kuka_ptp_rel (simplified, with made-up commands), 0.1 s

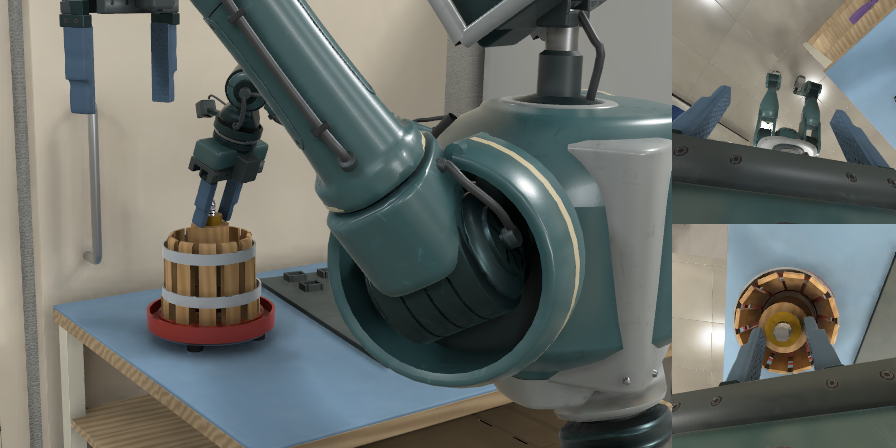R joints 78 48 -59 75 -116 92 32, 612 -369 187, 35 -8 -93, -19 -98 1, 43. L joints 150 25 -119 87 -38 97 -129, 397 125 415, 0 0 -100, 0 -100 0, 110. Torso joints 397. Base. Camera -174 894 508, 41 -89 -22, -91 -42 2

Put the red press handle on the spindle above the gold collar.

R: PTP_REL {A1 -0.01, A2 1.55, A3 0.43, A4 2.52, A5 0.47, A6 1.27, A7 1.71}
